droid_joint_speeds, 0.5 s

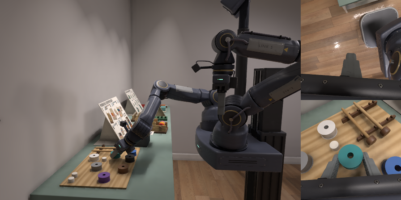R joints -21 86 32 67 73 -78 -60, 588 88 42, 62 -34 -71, -49 -87 0, 49. L joints -22 -44 -21 123 -35 100 -19, 152 364 322, 0 0 -100, -34 -94 0, 0. Torso joints 542. Base. Camera 325 1040 444, 9 -99 -13, -100 -9 0

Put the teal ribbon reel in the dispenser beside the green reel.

[0.47, -0.59, 0.33, 0.58, 0.44, -0.07, -0.06, 0.64, 0.00, 0.00, 0.00, 0.00, 0.00, 0.00, 0.00, 1.00, -0.001, 0.000, 0.000, 0.000]
